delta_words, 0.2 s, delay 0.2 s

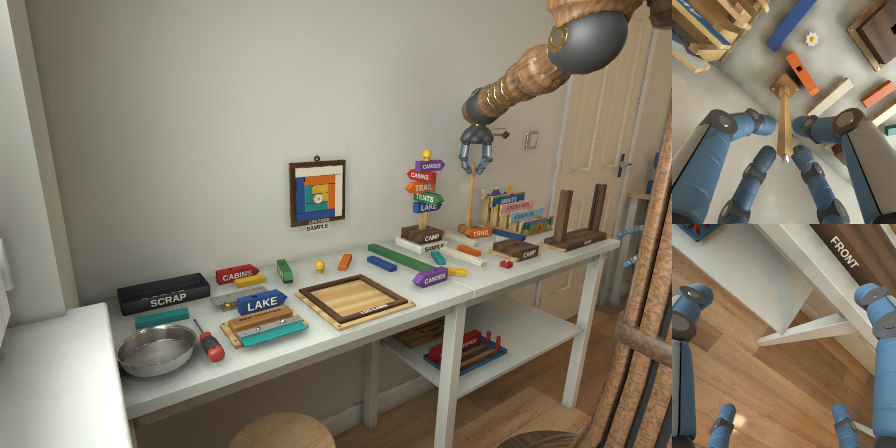R 1100 490 1341, -32 77 55, 87 1 50, 195, tips 0 -110 179, 109 0 179, 0 109 179, -109 0 179. L 570 216 1647, 0 100 0, 54 0 -84, 34, tips 0 27 178, 27 0 178, 0 -27 178, -26 0 178. Base. Camera 1309, 0 26 96, 100 -1 0

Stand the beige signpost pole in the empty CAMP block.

R right 0 tipaway 0 L right 1 down 14 tipaway 0 close 11t500499501i499500500m500502500r499500501 B500500500
